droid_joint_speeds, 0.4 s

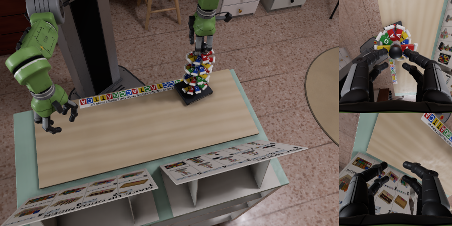R joints 37 -22 89 47 123 146 -7, 412 -440 262, 5 0 -100, -3 100 0, 33, tips 19 -24 146, 18 24 147, -18 24 147, -18 -24 146. L joints -16 -1 84 31 118 150 -83, 525 68 293, 0 0 -100, 79 -61 0, 34, tips 19 25 147, 18 -25 146, -18 -25 146, -18 25 146. Torso joints 826. Base. Camera 907 -552 1063, -30 40 -87, 73 69 6

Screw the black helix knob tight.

[0.00, 0.00, -0.02, 0.01, 0.01, -0.01, 0.01, 0.74, 0.000, 0.000, 0.000, 0.000, 0.000, 0.000, 0.000, 0.000, 0.000, 0.000, 0.000, 0.000, 0.01, 0.20, -0.23, 0.02, 0.02, -0.03, 2.10, 0.73, 0.000, 0.000, 0.000, 0.000, 0.000, 0.000, 0.000, 0.000, 0.000, 0.000, 0.000, 0.000, 0.006, 0.000, 0.000, 0.000]
